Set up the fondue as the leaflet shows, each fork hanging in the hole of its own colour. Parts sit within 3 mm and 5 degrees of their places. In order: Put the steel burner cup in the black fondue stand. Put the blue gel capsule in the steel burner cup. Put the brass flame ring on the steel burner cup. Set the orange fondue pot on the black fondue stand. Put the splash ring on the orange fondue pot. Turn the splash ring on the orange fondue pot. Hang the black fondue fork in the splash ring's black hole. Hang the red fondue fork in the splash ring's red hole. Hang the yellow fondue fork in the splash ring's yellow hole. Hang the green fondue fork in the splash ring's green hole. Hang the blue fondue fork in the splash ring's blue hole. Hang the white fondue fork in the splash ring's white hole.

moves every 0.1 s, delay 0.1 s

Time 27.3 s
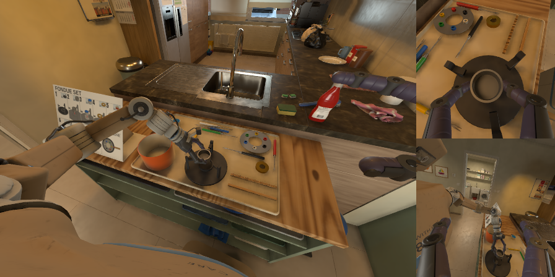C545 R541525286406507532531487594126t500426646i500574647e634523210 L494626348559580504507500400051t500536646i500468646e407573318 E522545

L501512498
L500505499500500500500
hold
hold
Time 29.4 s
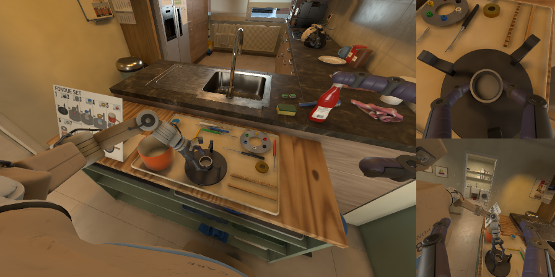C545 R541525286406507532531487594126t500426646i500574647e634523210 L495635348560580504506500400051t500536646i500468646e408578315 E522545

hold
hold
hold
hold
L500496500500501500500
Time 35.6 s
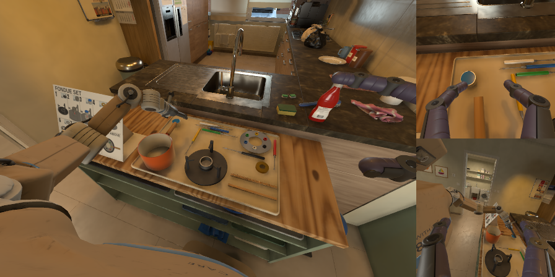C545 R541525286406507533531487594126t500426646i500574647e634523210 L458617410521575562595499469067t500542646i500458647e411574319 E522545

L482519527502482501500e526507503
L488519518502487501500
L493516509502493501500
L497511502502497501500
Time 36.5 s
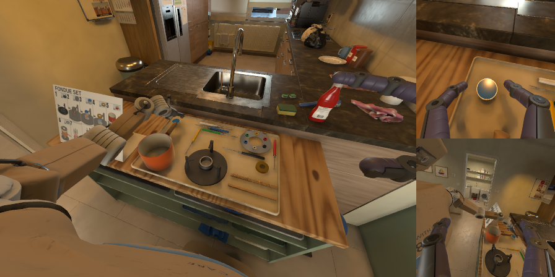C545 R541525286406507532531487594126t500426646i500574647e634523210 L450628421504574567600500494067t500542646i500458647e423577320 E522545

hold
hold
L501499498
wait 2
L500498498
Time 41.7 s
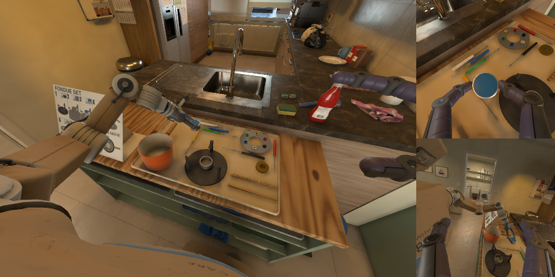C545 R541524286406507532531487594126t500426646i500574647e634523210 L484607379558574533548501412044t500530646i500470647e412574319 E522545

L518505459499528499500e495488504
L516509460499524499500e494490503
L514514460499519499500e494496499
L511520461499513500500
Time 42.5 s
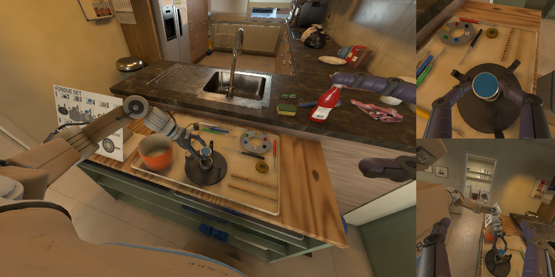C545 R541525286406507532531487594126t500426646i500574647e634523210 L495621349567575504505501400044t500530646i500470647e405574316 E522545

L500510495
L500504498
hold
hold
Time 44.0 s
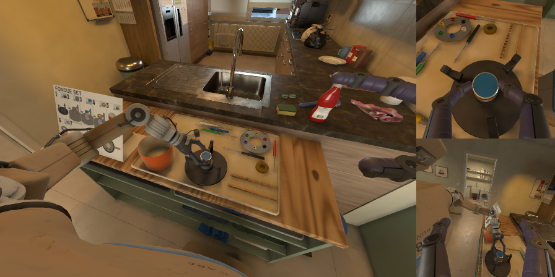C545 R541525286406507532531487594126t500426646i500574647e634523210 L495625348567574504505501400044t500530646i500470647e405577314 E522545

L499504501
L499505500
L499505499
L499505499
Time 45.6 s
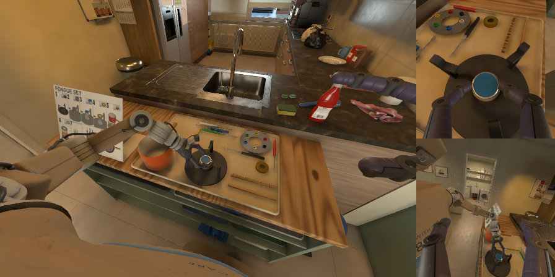C545 R541525286406507532531487594126t500426646i500574647e634523210 L494632348567574503505500400044t500530646i500470647e405580313 E522545

hold
hold
Lt500493498i500510498
Lt500498500i500504500
Lt500501500i500499500
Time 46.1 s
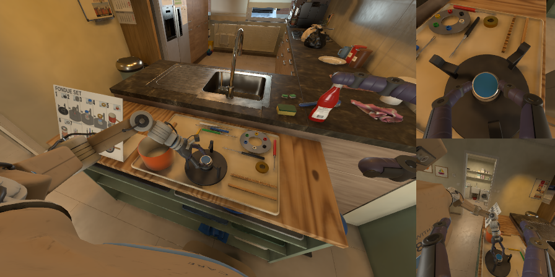C545 R541525286406507532531487594126t500426646i500574647e634523210 L494632348567574503505500400044t500530646i500470647e406580313 E522545

Lt500503500i500497500
Lt500505500i500495500
Lt500509500i500491500
Lt500508500i500493500
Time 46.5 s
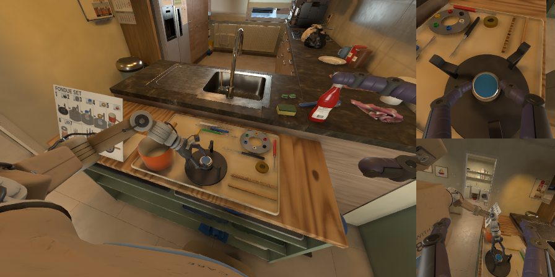C545 R541525286406507532531487594126t500426646i500574647e634523210 L494632348567575503505500400051t500534646i500466647e406580313 E522545

Lt500504500i500496500
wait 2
L499497499
L499494499
L500489499
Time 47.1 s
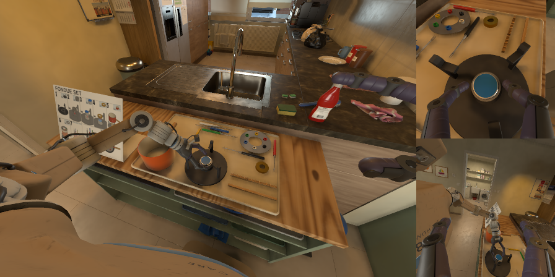C545 R541525286406507532531487594126t500426646i500574647e634523210 L494632348567574503505500400062t500540646i500461647e405580313 E522545

L500484499
L499479500
L500474500t500505500i500495500
L506475501500499499500
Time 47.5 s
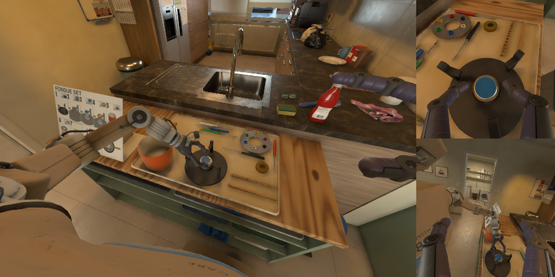C545 R541525286406507532531487594126t500426646i500574647e634523210 L494627348567574503505500400062t500540646i500461647e405578314 E522545

L515478502500498499500
L529484503499496498500
L541490504499494497500
L550497504499492496500
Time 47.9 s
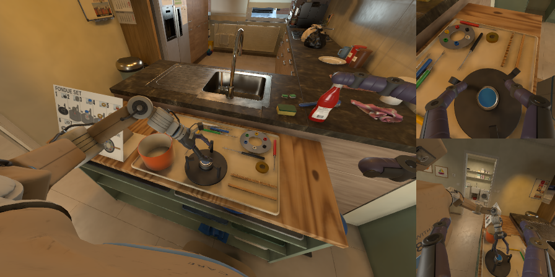C545 R541525286406507532531487594126t500426646i500574647e634523210 L501618350568573505509499400071t500545646i500456647e410576317 E522545

L557502502499490497500
L559505499500490498500
L558507497500490498500
L557509494501489499500
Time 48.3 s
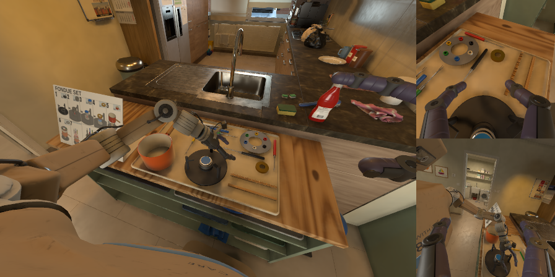C545 R541525286406507532531487594126t500426646i500574647e634523210 L524619351570571512521497402072t500545646i500456647e428580319 E522545

L556511490501489500500
L552513488502489500500e546505489
L548515487503489501500
L537517488503491501500
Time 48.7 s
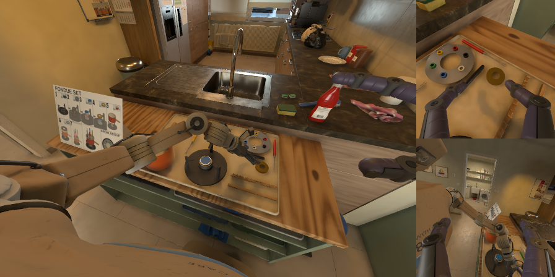C545 R541525286406507532531487594126t500426646i500574647e634523210 L547624348567571523535497406072t500545646i500456647e447583316 E522545

L524517490502494500500
L512514494
L504510497501498500500
hold
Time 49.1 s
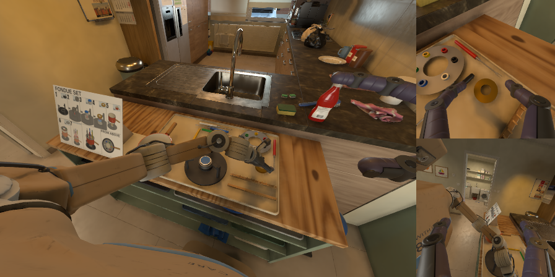C545 R541525286406507532531487594126t500426646i500574647e634523210 L559631345564571530543500410072t500545646i500456647e458585311 E522545

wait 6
L498499499
hold
hold
hold
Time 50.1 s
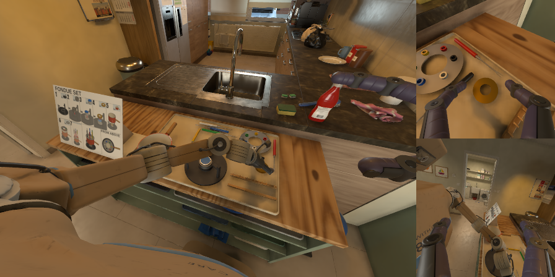C545 R541525286406507532531487594126t500426646i500574647e634523210 L559632344563571531544500410072t500545646i500456647e458585310 E522545

L498503500
L497509500500501500500
L497515499
L497518499
L498515499
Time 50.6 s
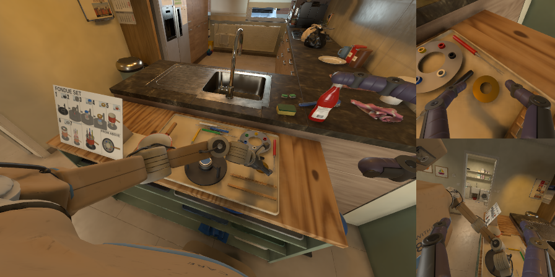C545 R541525286406507532531487594126t500426646i500574647e634523210 L559636345564571531543500410072t500545646i500456647e458586309 E522545

L499508499
L499503499
hold
hold
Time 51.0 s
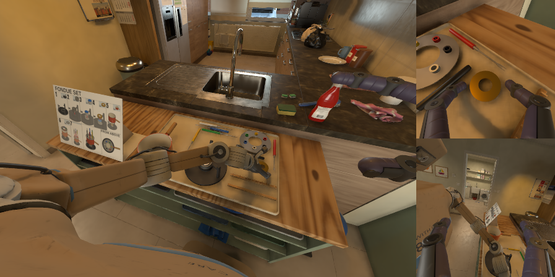C545 R541525286406507532531487594126t500426646i500574647e634523210 L559641344564571531543500410072t500545646i500456647e458587308 E522545

Li500499500
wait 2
Lt500495500i500505500
hold
L498499499t500495500
Lt500495500i500505500
Lt500495500i500505500
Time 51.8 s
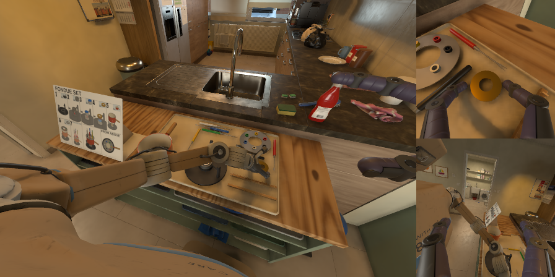C545 R541525286406507532531487594126t500426646i500574647e634523210 L559641345564571531543501410065t500540646i500458647e458587308 E522545

Lt500495500i500505500
Lt500495500i500505500
Lt500495500i500505500
Lt500495500i500505500
Lt500498500i500505500
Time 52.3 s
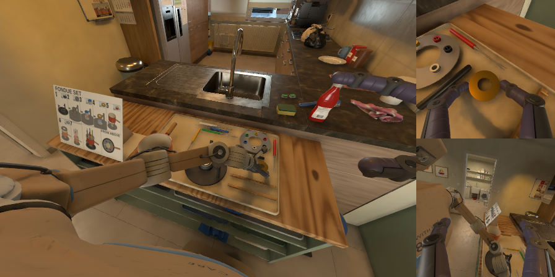C545 R541525286406507532531487594126t500426646i500574647e634523210 L559641345564571531543500410055t500533646i500462647e458587308 E522545

Lt500498499i500504499
Lt500494499i500509499
hold
Lt500494499i500509499
Lt500494499i500510499
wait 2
L499498499
L499496499
L499491499e501495504
L498486500e499494506
L495480500
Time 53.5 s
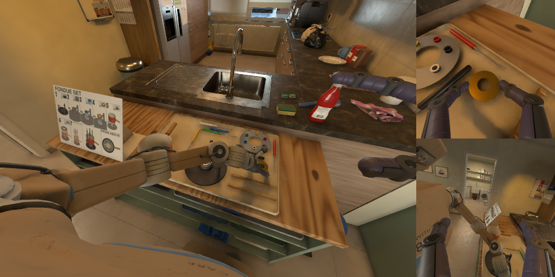C545 R541525286406507532531487594126t500426646i500574647e634523210 L559640344563571531544500410052t500532646i500463647e458587308 E522545

L490474500500502499500
L480469500500504500500
L472465500500505500500
L464463502500506500500e476498509
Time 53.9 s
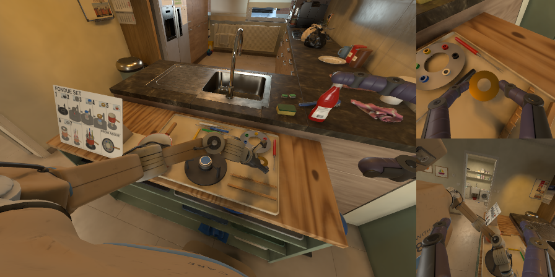C545 R541525286406507532531487594126t500426646i500574647e634523210 L555630344565571529541500409052t500532646i500463647e453586312 E522545

L457464502499507500500
L451468502499509500500
L448474502499509500500
L446483502500510500500e456486511
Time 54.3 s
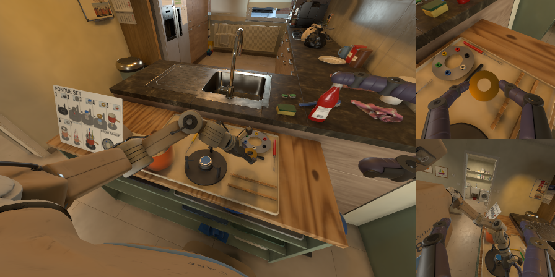C545 R541525286406507532531487594126t500426646i500574647e634523210 L538616345567570523532500405052t500532646i500463647e440585316 E522545

L444490502499510501500
L444500502499510500500
L444509502499510500500
L448518502499510500500
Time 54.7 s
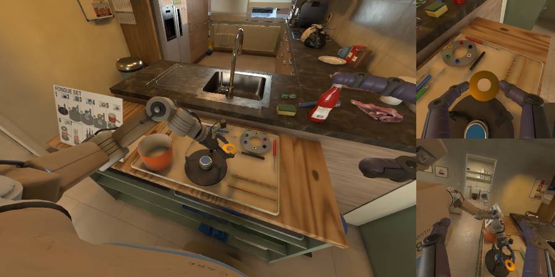C545 R541525286406507532531487594126t500426646i500574647e634523210 L516612346570571514519500402052t500532646i500463647e421581317 E522545

L456523502500508500500
L467525501500506500500
L477525500500504500500
L488518500500502500500
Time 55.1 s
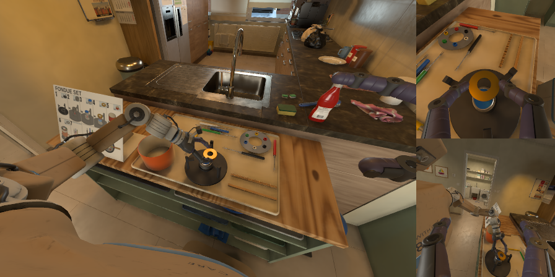C545 R541525286406507532531487594126t500426646i500574647e634523210 L498622347571571505507500400052t500532646i500463647e406581312 E522545

L495512499
L499504499
hold
hold
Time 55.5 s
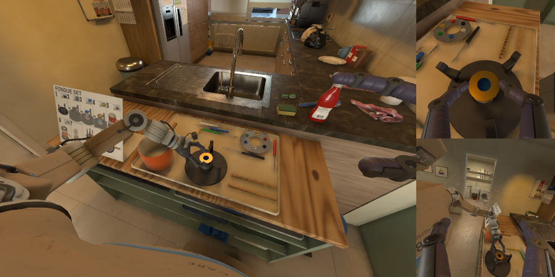C545 R541525286406507532531487594126t500426646i500574647e634523210 L495628347571571504506500400052t500532646i500463647e405583310 E522545

hold
L499499499
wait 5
L501498499
hold
hold
hold
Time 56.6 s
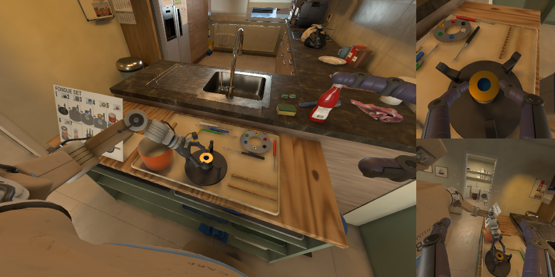C545 R541525286406507532531487594126t500426646i500574647e634523210 L495628347571571504506500400052t500532646i500463647e405583310 E522545

L499500499
L499501499
L499503499500501500500
L500504499
L500504499
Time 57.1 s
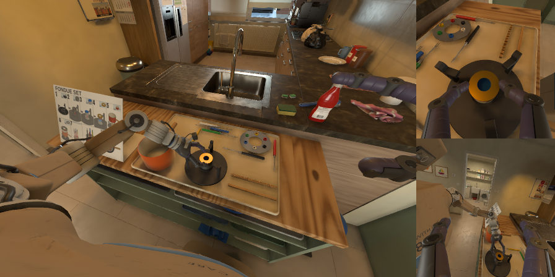C545 R541525286406507532531487594126t500426646i500574647e634523210 L495629347571571503505500400052t500532646i500463647e405583310 E522545

L500504499
L499503499
L499503499
L499502499
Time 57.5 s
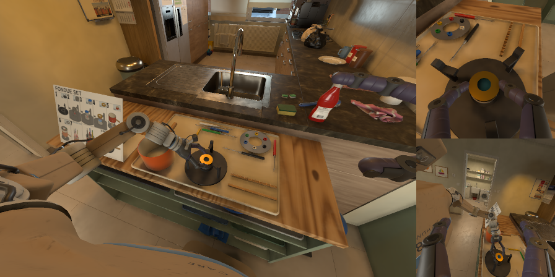C545 R541525286406507532531487594126t500426646i500574647e634523210 L495631347571571503505500400052t500532646i500463647e405584309 E522545

hold
L500499499
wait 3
Lt500497499i500504499
Lt500499500i500501500
Lt500502500i500498500
Lt500504500i500496500
Lt500511500i500493500
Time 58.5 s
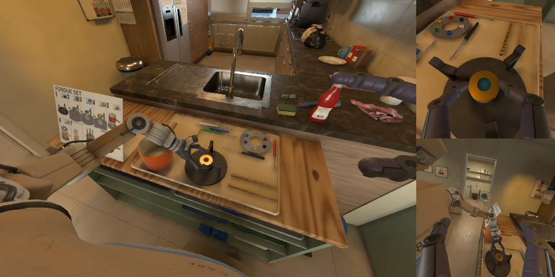C545 R541525286406507532531487594126t500426646i500574647e634523210 L495632347571571503505500400054t500533646i500462647e405584309 E522545

Li500493500
Lt500506500i500499500
hold
hold
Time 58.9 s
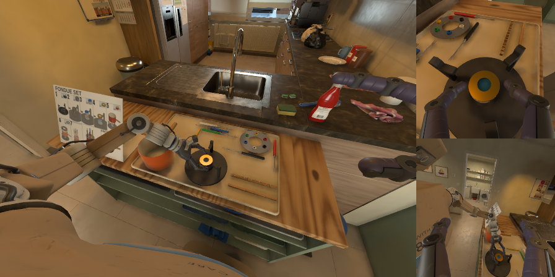C545 R541525286406507532531487594126t500426646i500574647e634523210 L495632347571571503505500400069t500543646i500457647e405584309 E522545

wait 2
L499497499
L499495499
L500490499
L500485499
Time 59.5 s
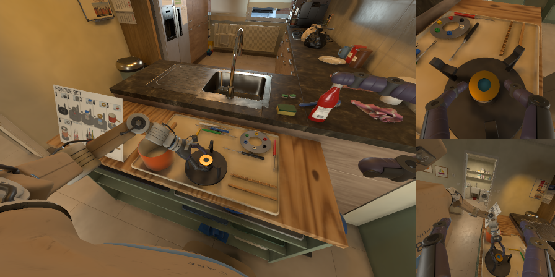C545 R541525286406507532531487594126t500426646i500574647e634523210 L495631347571571503505500400068t500543646i500458647e405584309 E522545

L500479499
L500476499
L502471502501499498500
L505469505502499494500
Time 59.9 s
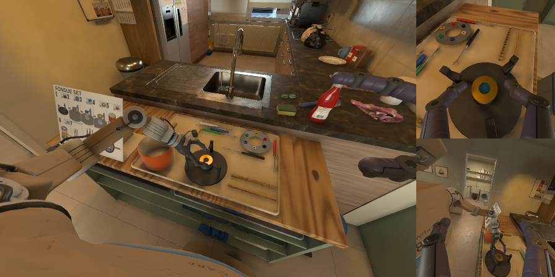C545 R541525286406507532531487594126t500426646i500574647e634523210 L495623347571571503505500400068t500543646i500458647e405581311 E522545

L511465510503498489500
L516463515505496484500
L519464517506495481500
L518468517507496482500
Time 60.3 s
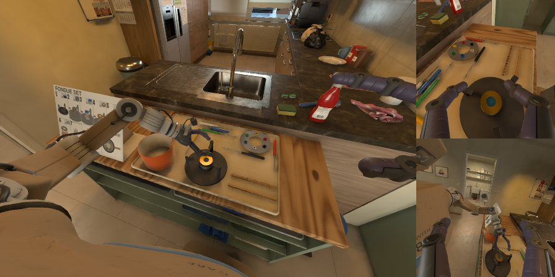C545 R541525286406507532531487594126t500426646i500574647e634523210 L500609352580560509509503400068t500543646i500458647e404580312 E522545

L514477513506497486500
L509485509504497490500
L504492504
hold
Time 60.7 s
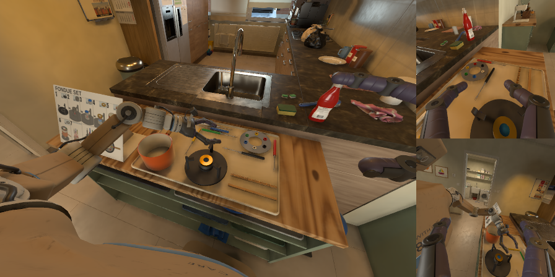C545 R541525286406507532531487594126t500426646i500574647e634523210 L506599358589541517515509401068t500543646i500458647e406584309 E522545

hold
hold
hold
B500501503
B498502514
